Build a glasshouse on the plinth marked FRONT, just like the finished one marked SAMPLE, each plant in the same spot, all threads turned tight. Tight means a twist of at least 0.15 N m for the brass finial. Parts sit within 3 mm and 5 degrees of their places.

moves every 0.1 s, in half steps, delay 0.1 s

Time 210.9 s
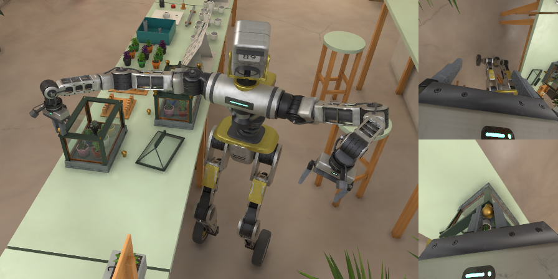C542 R355783578500600500424500565023e419736610 L591738459476597510412474540110e644705510

R500500500500608500500
R500500500500608500500
R500500500500610500500
R500500500500610500500
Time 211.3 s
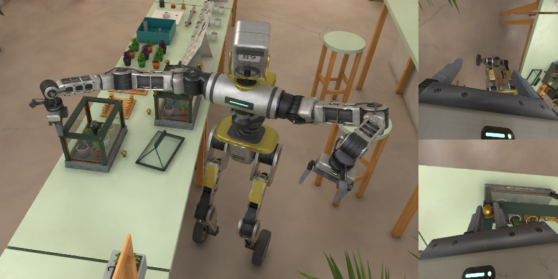C542 R355783578500600500496500600023e419736610 L591738459476597510412474540110e644705510

R500500500500610500500
R498500499500610500500
R498500499500610500500
R500500500500610500500
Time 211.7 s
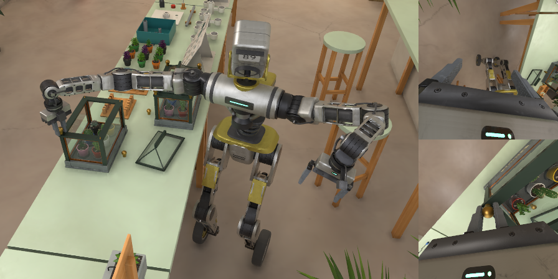C542 R355783578500600499571500570023e419737610 L591738459476597510412474540110e644705510

R499500502500610500500
R499500502500610500500
R500500500502610501500
R500498500502608501500
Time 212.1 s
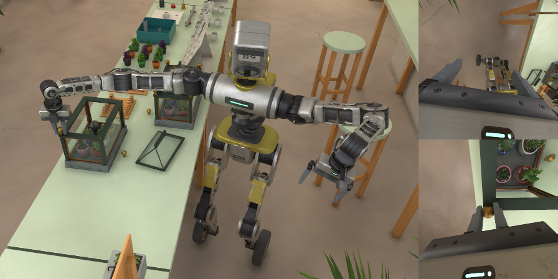C542 R355783578500600499600500495023e419737609 L591738459476597510412474540110e644705510

R499498502500602500500
R499498502500564500500
R500498500500522500510
hold
